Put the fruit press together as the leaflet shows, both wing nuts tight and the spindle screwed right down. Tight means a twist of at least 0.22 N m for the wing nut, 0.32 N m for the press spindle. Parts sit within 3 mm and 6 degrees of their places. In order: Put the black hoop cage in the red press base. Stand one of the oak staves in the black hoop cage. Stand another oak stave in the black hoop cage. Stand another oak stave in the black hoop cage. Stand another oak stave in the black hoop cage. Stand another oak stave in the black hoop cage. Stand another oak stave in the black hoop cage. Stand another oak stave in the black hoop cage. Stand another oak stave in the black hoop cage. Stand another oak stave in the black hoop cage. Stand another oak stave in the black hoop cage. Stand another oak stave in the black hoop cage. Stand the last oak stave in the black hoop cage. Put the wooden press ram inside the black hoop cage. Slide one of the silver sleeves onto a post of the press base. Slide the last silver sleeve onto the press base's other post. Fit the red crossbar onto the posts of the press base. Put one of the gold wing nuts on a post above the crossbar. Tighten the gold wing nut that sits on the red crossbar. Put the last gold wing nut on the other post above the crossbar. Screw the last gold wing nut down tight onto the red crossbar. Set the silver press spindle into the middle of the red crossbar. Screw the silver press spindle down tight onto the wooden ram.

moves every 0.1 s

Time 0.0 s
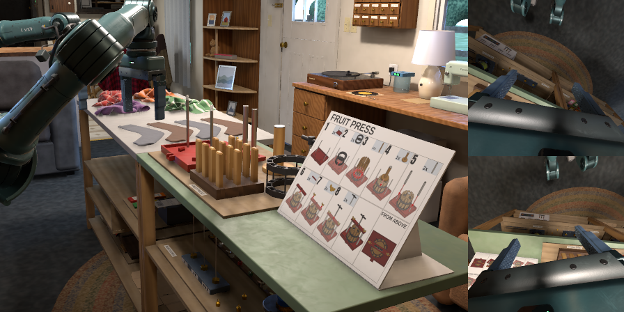C515 R449555534500600500430500571110e442514460 L389562603500600500430500571110e318521623

hold
R500499500 L500499500
R500495500e500495500 L500495500e500495500
R500489500e500489500 L500489500e500489500
R500484500e500483500 L500484500e500483500
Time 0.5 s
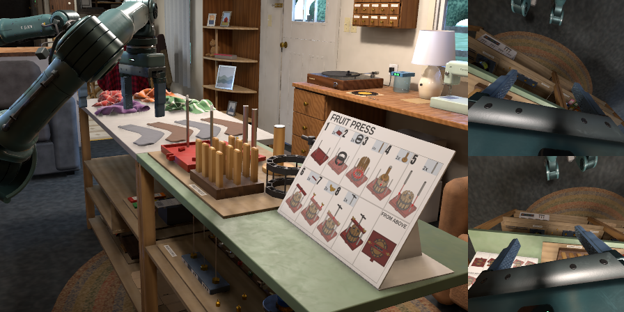C515 R449552534500600500430500571110e442512460 L389560603500600500430500571110e318519623

R500480500e500480500 L500480500e500480500
R500476500e499478500 L500476500e500478500
R500473500e499477501 L500473500e501477499
R500475500e499478500 L500475500e500478499
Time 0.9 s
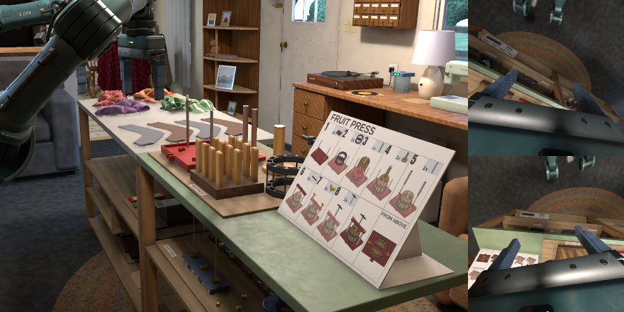C515 R449543534500600500430500571110e441503460 L389550603500600500430500571110e318510623

R500478500e500479500 L500478500e500479500
R500480500e500479500 L500480500e500479500
R500479500e500479500 L500479500e500479500
R500480500e500479500 L500480500e500479500
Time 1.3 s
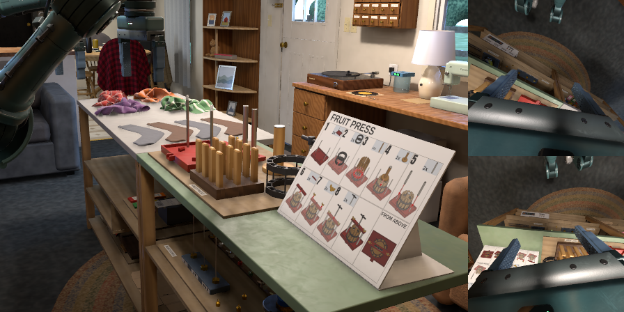C515 R449533534500600500430500571110e441494461 L389541603500600500430500571110e319501623

R500479500e500479500 L500479500e500479500
R500480500e500479500 L500480500e500479500
R500480500e500480500 L500480500e500480500
R500480500e500480500 L500480500e500480500
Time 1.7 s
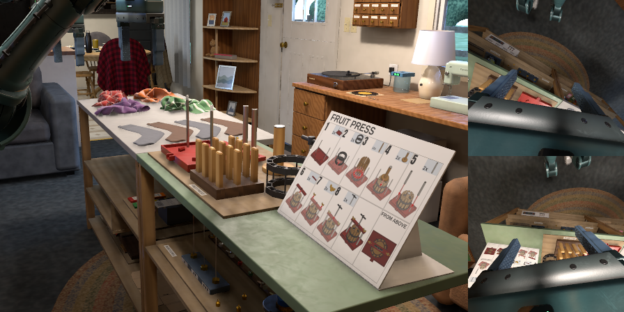C515 R449525534500600500430500571110e441485460 L389532603500600500430500571110e319492623

R500480500e500480500 L500480500e500480500
R500481500e500480500 L500481500e500480500
R500480500e500480500 L500480500e500480500
R500480500e500480500 L500480500e500480500
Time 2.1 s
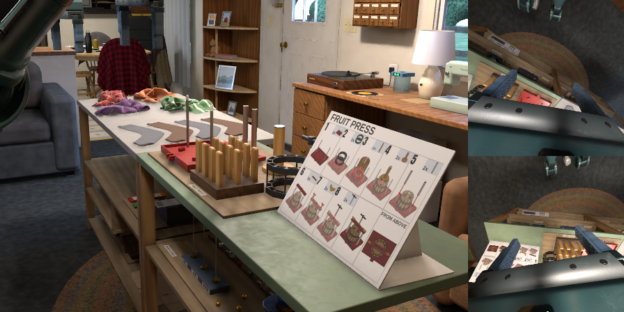C515 R449516534500600500430500571110e441477460 L389524603500600500430500571110e319484623

R500480500e500480500 L500480500e500480500
R500481500e501480500 L500481500e500480501
R500479500e500478500 L500479500e500479500
R500479500e500479500 L500479500e500479500
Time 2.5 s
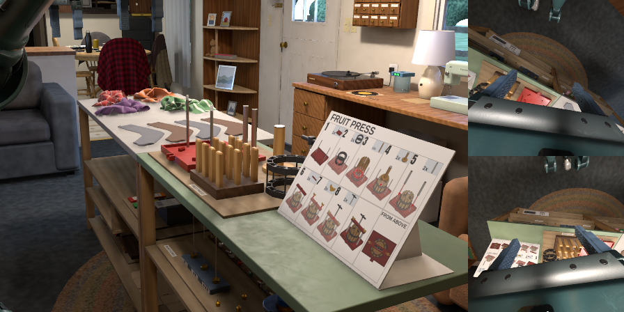C515 R449508534500600500430500571110e441468460 L389515603500600500430500571110e319475623

R500479500e500479500 L500479500e500479500
R500482500e501480500 L500482500e500480501
R500486500e502482499 L500486500e500482502
R500492500e501489499 L500492500e499488501
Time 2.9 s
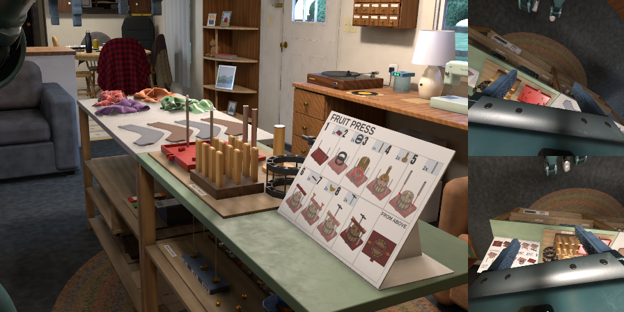C515 R449500534500600500430500571110e442460460 L389508603500600501430500571110e319467623

hold
hold
hold
hold
hold
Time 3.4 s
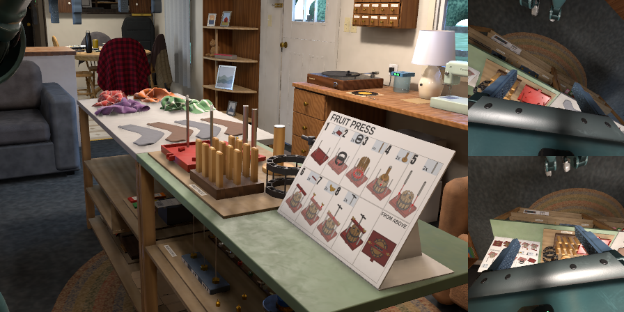C515 R449499534500600500430500571110e442459460 L389507603500600500430500571110e318465623

B500500499
B502502494
B506505485
B510509474
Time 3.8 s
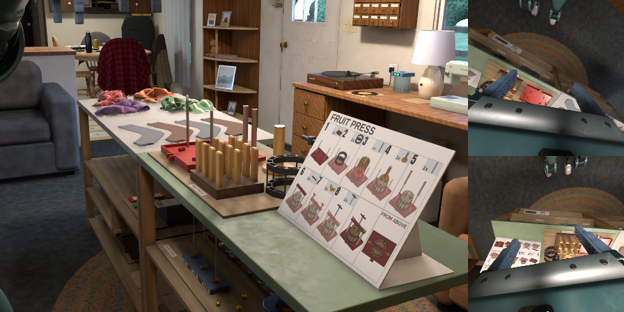C515 R450499533501600500432500573110e441459459 L392507603500600501432500573110e321465625

B513512465
B517516456
B520518448
B523520440
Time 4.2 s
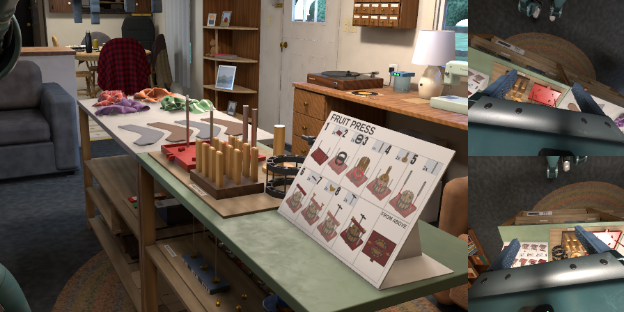C515 R452499528501600500442500582110e434459456 L404507605500600500443500582110e335465635

B525522433
B528524428
B530525423
B531526420
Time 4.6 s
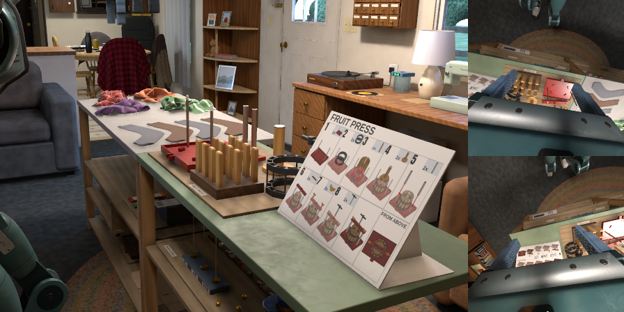C515 R455499518500600500461500592110e423459453 L425507604500600500461500592110e363465648

B532527417
B533527416
B533527416
B532527418
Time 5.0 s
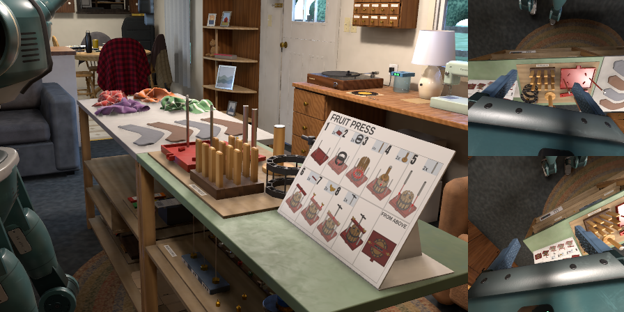C515 R456499507500600500485500599110e408459451 L448507598500600500485500599110e398465655

B531526420
B529525423
B527523428
R500500499 B525522434
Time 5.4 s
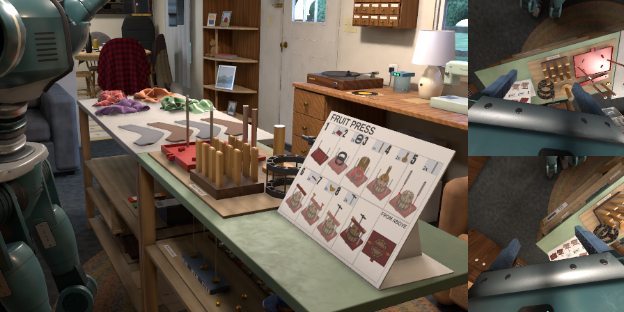C515 R454499497500600500507500600110e395459453 L466507588500600500507500600110e431465654

B523520441
B520517449
B516514457
B512512466
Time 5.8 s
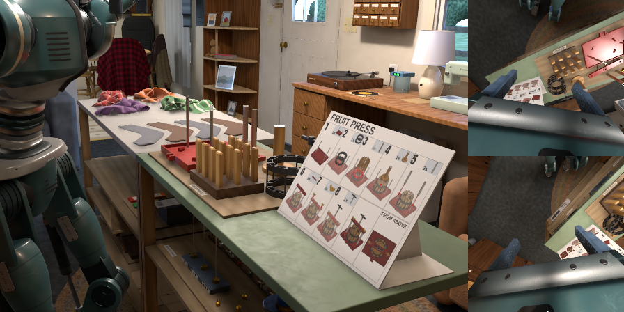C515 R452499491500600500521500598110e387459456 L477507579500600500521500598110e453465649

B509509475
B505505486
hold
hold
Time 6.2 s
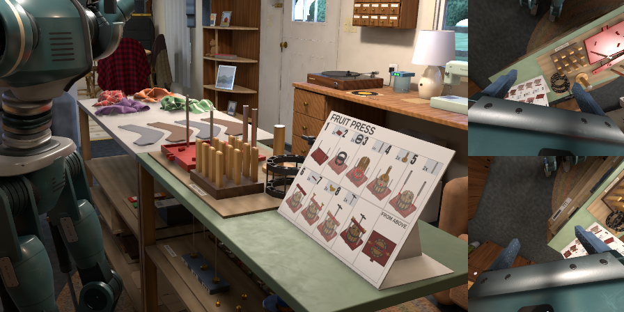C515 R452499489500600500525500597110e384459457 L479507576500600500525500597110e460465647

hold
hold
hold
hold
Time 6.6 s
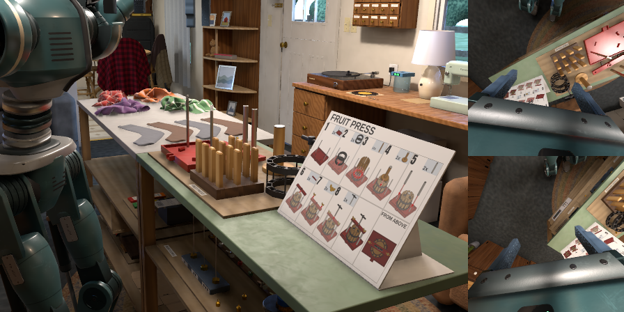C515 R451499489500600500525500597110e384459457 L479507576501600500525500597110e460465647

hold
hold
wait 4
L501493501500498500460
L504487503500495500460
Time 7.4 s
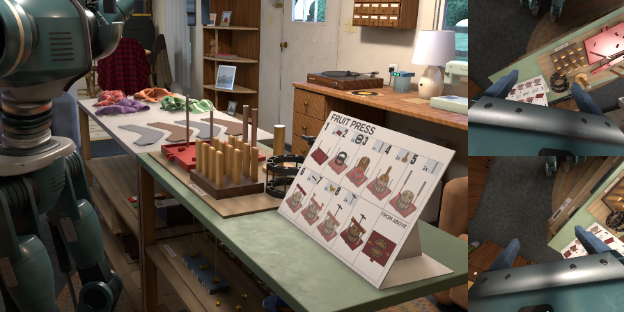C515 R451499489500600500525500597110e384459457 L479505577501600500523500597101e460465647

L511496507500492500460
L519511513500490500460
L526527518500488500460
L529536521500485500462
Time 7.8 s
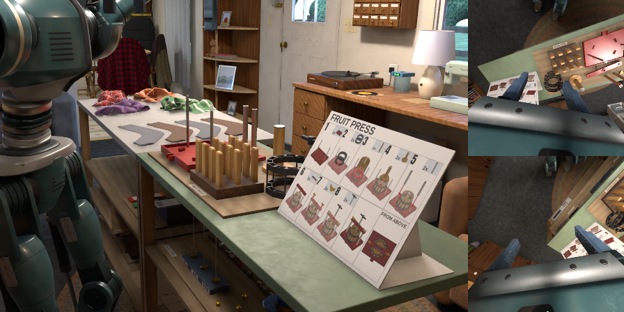C515 R451499489500600500525500597110e384459457 L488511582500600500507500600065e461468650

L529540522500484500500e504516514
L529540522500484500500
L529540521500484500500
L530540521500484500500
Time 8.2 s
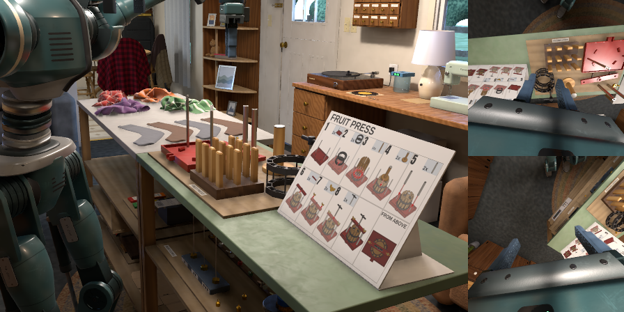C515 R451499489500600500525500597110e384459457 L500528591500600500483500599040e463475655

L530540521500484499500
L530540522500484499500
L530540521500485500500e506516503
L530541521500484500500e507516500
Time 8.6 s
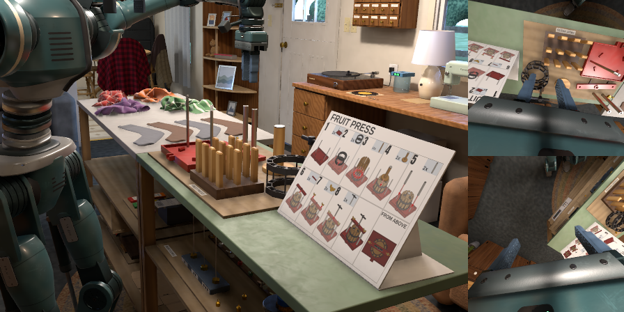C515 R451499489500600499525500597110e384459457 L513545600500600500461500592040e466483658

L528541520500484499500e507517499
L526543519500484499500
L524545517500484500500
L521548515500484500500
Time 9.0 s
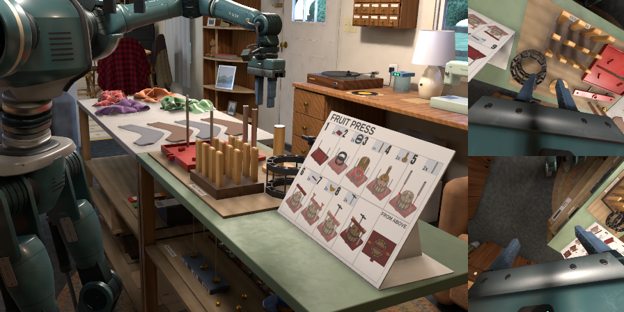C515 R451499489500600500525500597110e384459457 L524564608499600500441500580040e469492656

L518550512500484500500
L514551510500484499500
L510551507500485499500
L507550505500485500500e506522489
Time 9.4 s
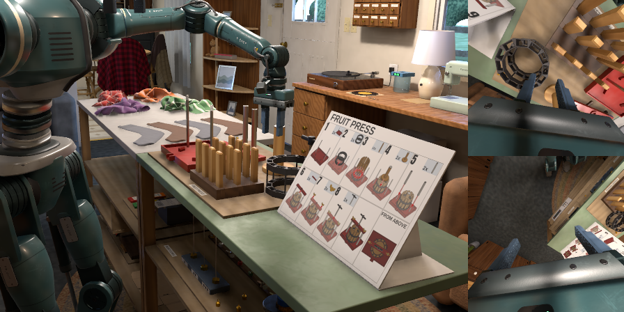C515 R451499489500600500525500597110e384459457 L530585612500600500424500565040e473503653

L504542502500488500500
L502530500500492499500
L500518500500495499500
L500510500
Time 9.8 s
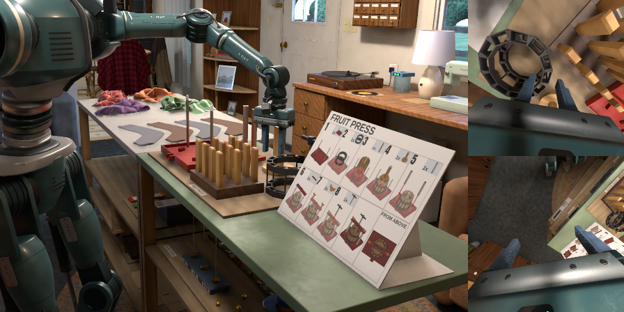C515 R451499489500600500525500597110e384459457 L531597612500600500417500556040e474509649

hold
L500501500
hold
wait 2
L501506501500501500500
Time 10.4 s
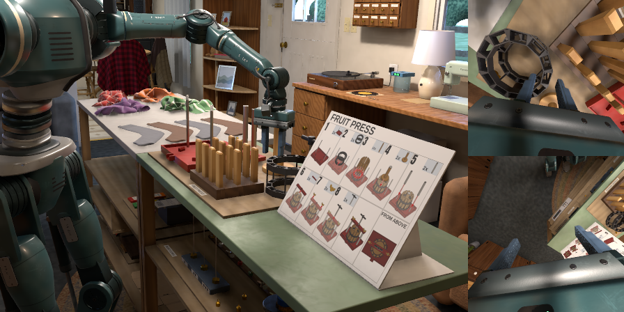C515 R451499489500600500525500597110e384459457 L531598612500600500417500556040e474510649

L501513501
L501518500
L501518500
L500514500
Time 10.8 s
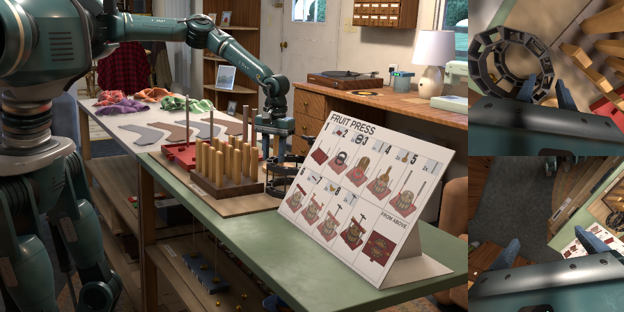C515 R451499489500600500525500597110e384459457 L531604613500600500418500557040e475514647

L500508500
hold
hold
L500500500500500500460
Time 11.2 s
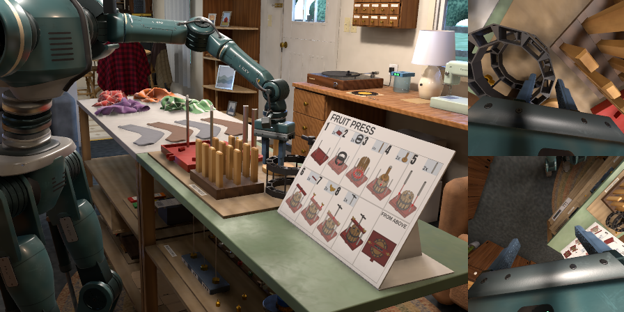C515 R451499489500600500525500597110e384459457 L531606613500600500418500557040e475515647

hold
hold
hold
hold
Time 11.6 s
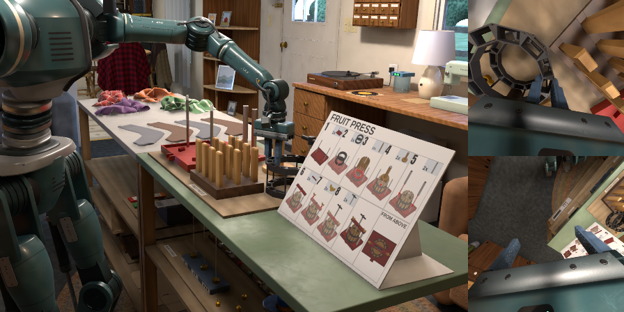C515 R451499489500600500525500597110e384459457 L531606613500600500418500557019e475515647

hold
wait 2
L501490499500499500500
L500478500500498500500
L499459502500495498500
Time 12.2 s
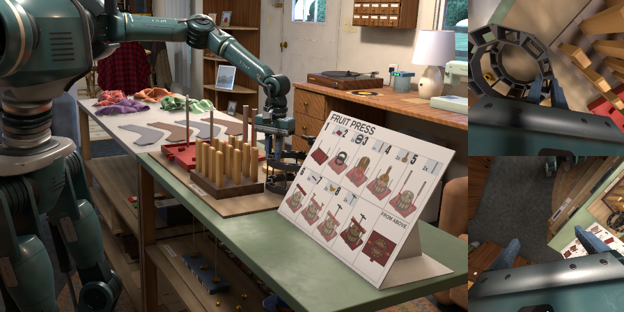C515 R452499489500600500525500597110e384459457 L531601613499600501417498555019e475513647

L495445505499491498500
L489440510499490499500e487464527
L482444515499490499500e483467531
L475451520499489499500e476476539
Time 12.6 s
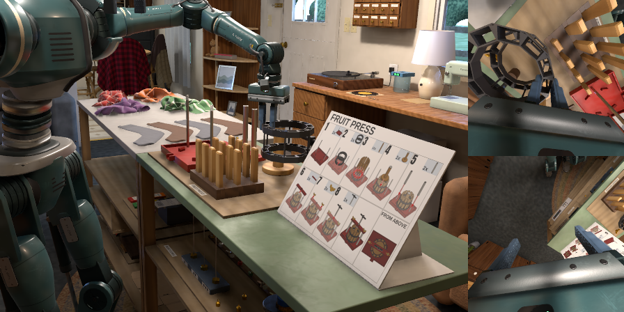C515 R452499489500600500525500597110e384459457 L525578618500600501409499542019e470500658

L470455525499489499500e471484543
L465462529500489499500
L463467531500490499500
L460472533499490499500
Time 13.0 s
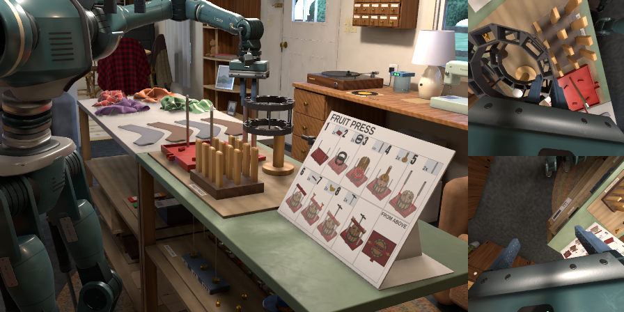C515 R452499489500600500525500597110e384459457 L510564630500600501404500528019e457495676

L460473534499490499500
L459474534500489500500
L459474534500489500500
L459474534500490499500
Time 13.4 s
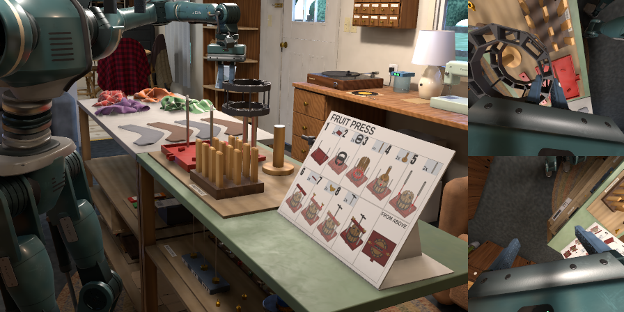C515 R452499489500600500525500597110e384459457 L493554645499600501401499513019e439499691

L459474534500490499500
L459475534500489499500
L459477534500489499500
L463483531500491499500
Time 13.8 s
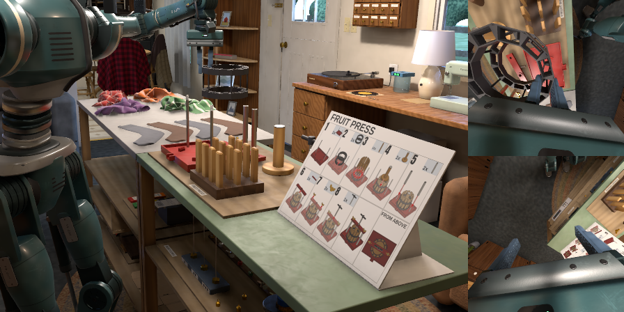C515 R452499489500600500525500597110e384459457 L477545659500600500400500497019e421512700

L467489527500493499500
L469496525500493499500e465519503
L469510525500492499500e456515502
L469526525501490499500e447510500
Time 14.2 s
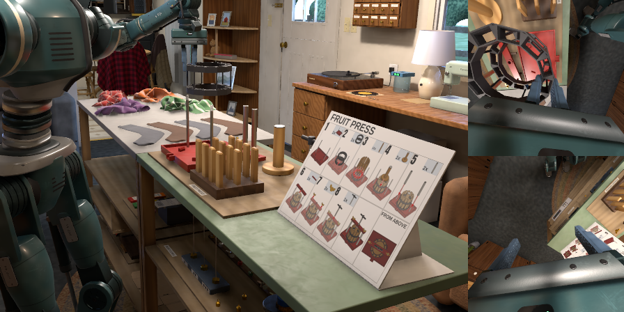C515 R452499489500600500525500597110e384459457 L464547670500600500401500486019e406521702

L477541519501489499500e451501498
L487550511500490499500e462495497
L495554504500490499500e479496497
L499555501500489499500e487498499
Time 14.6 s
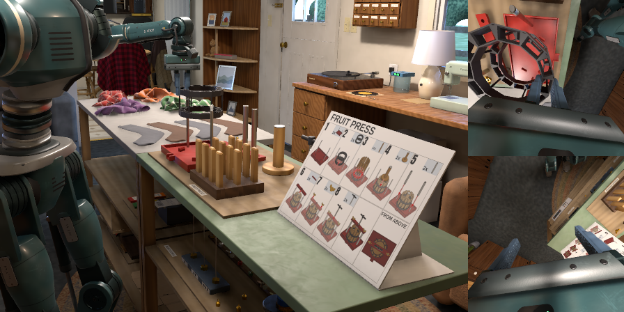C515 R452499489500600500525500597110e384459457 L459569674499600500404499470019e390520701

L500555499500490499500e497501499
L500552499500490498500
L501542499500492498500
L501531499501495499500
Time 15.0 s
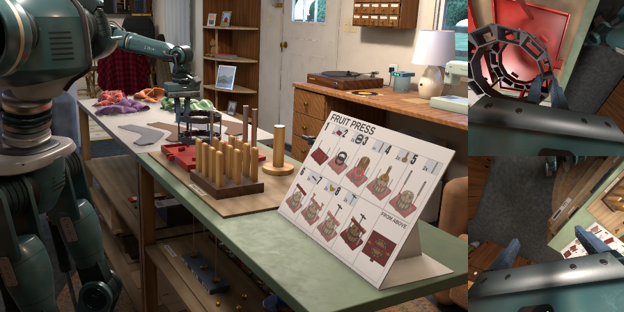C515 R451499489500600499525501597110e384458457 L458590674499600500409499458019e390520701

L502517499
L501508500501499498500
L500502500e496504499
hold
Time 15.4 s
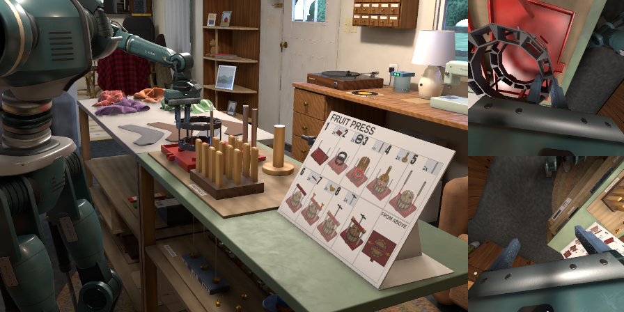C515 R451499489500600500525500597110e384459457 L458594674499600500410500457019e392519702

hold
hold
hold
L499503499500500498500
L498509498
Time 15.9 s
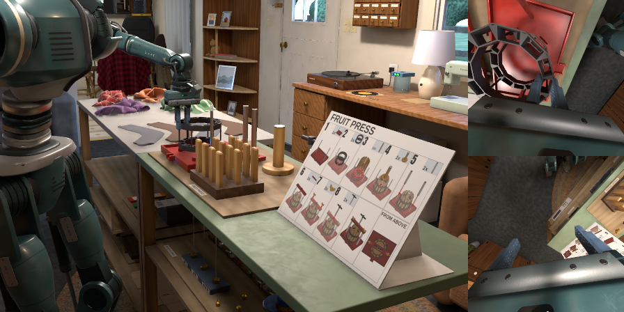C515 R452499489500600500525500597110e384459457 L458596674500600500410500457019e392520702

L497514498500500498500
L499514499
L499511500e507493501
L500506500
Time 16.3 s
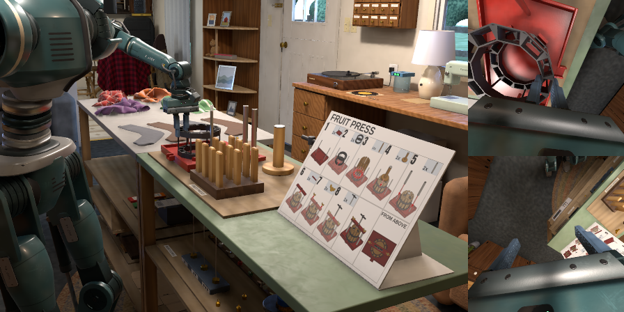C515 R451499489500600499525500597110e384459457 L458602674501600500410500457019e394518702

L500502499
hold
hold
L500498500
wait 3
L500500500500500500513
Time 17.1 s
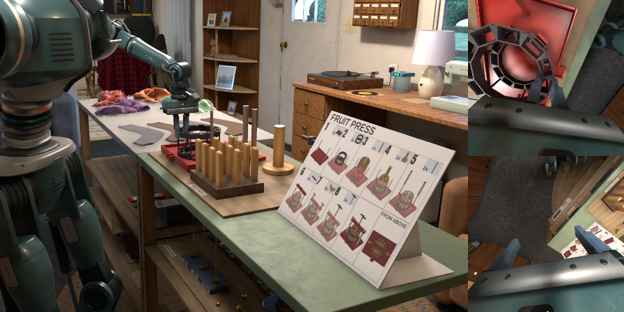C515 R451499489500600500525500597110e384459458 L458602674501600500410501457019e394518702

hold
hold
hold
L500500500
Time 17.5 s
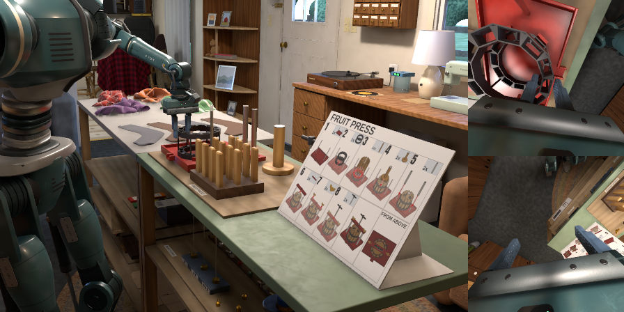C515 R451499489500600500525500597110e384459458 L458602674501600500410501457032e394517702

L500493500
L500484499
L502472494
L506463485
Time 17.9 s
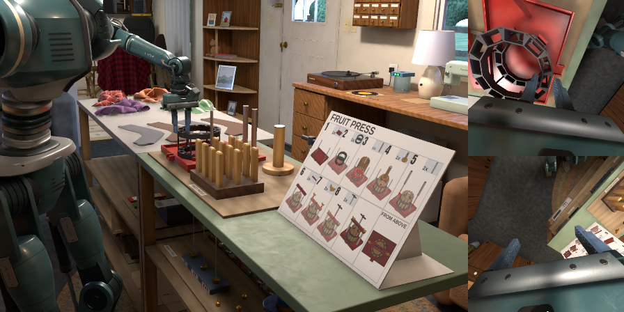C515 R451499489500600500525500597110e384459458 L458595673501600500410501457032e393517702

L512467471e517500502
L517479458e538499502
L520488450e552494501
L520491448
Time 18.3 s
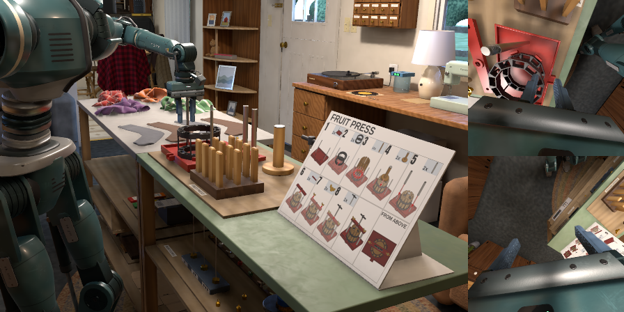C515 R451499489500600500525500597110e384459458 L463586660501600500410501457032e406516702

L520491448
L520491449
L520494451
L519499453500500501500
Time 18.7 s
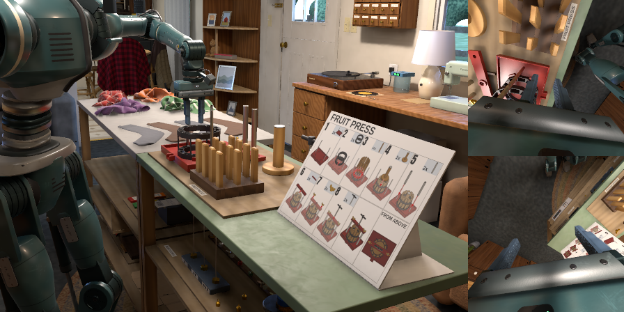C515 R451499489500600499525501597110e384459458 L472582636501600501410501457032e432510696

L513508466
L507518481
L503518494e510500494
L500512499e505499496
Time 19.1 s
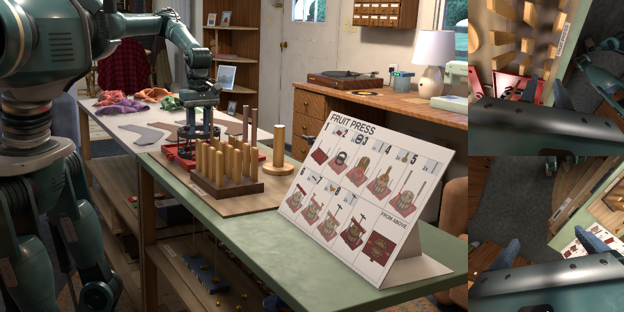C515 R451499489500600499525500597110e384459458 L476587626500600501410500457032e445509689

L500505500
L500502500
hold
hold
hold
